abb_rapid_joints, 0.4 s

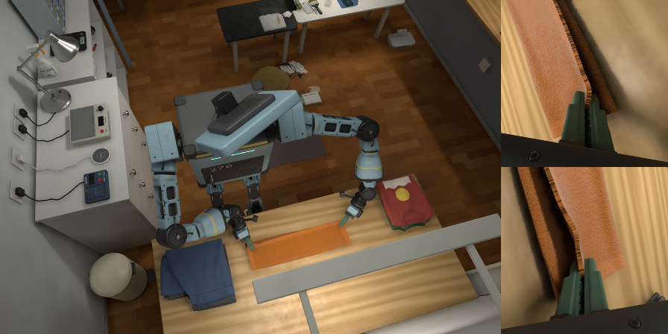R joints 75 12 -127 109 0 -74 38, 356 12 816, 69 28 -67, 70 0 72, 3. L joints 56 80 -98 85 165 -32 157, 350 466 811, 41 -57 -72, -45 56 -70, 3. Torso joints 515. Base. Camera 704 -69 2414, -43 10 -90, 23 97 -1
T_ROB_R: MoveAbsJ [74.9,12.1,-126.5,109.4,-0.1,-74.2,37.5], vmax, fine, tool0;
T_ROB_R: g_MoveTo 2.8;
T_ROB_L: MoveAbsJ [55.5,80.4,-97.6,84.5,165.1,-31.9,157.0], vmax, fine, tool0;
T_ROB_L: g_MoveTo 2.8;
Set_torso [514.9];
Set_base [0.0,0.0,0.0];

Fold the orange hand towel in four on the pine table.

T_ROB_R: MoveAbsJ [75.2,12.3,-126.4,109.7,0.3,-73.9,37.5], vmax, fine, tool0;
T_ROB_R: g_MoveTo 0.0;
T_ROB_L: MoveAbsJ [53.8,80.6,-95.1,84.5,163.6,-32.4,157.8], vmax, fine, tool0;
T_ROB_L: g_MoveTo 0.4;
Set_base [0.1,-0.1,0.0];
